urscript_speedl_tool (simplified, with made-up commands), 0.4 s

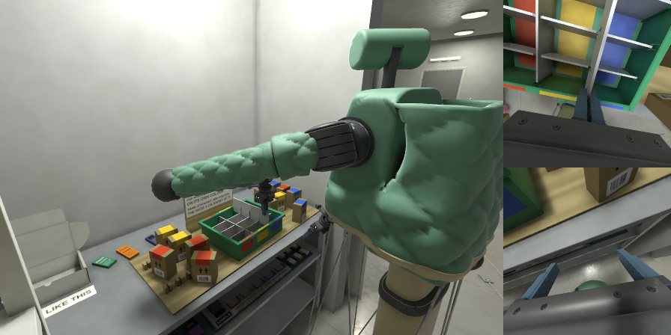R 318 731 1117, -33 82 47, 81 0 58, 110. L 63 609 1121, 0 100 0, 67 0 74, 3. Base. Camera 769, 0 31 95, 100 1 0

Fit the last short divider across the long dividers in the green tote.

right: speedl(in_tool([0.000, 0.000, 0.000, 0.00, 0.00, 0.00]), a=5)
right: rq_move(0)
left: speedl(in_tool([0.000, 0.002, 0.074, 0.00, 0.00, 0.00]), a=5)
left: rq_move(254)
set_base([0.000, 0.000, 0.000])
